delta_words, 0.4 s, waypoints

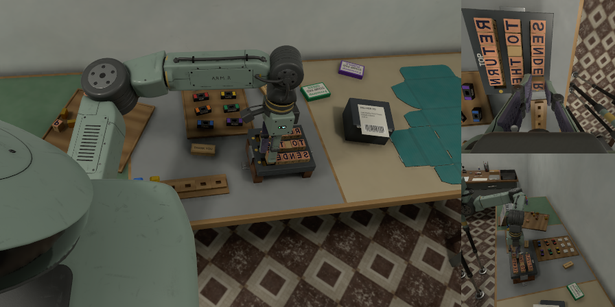R 154 755 583, 2 99 -11, 17 -11 -98, 23. Base. Camera 865, 6 80 60, 100 -7 0

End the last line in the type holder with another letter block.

R right 3 down 7 away 1 close 5
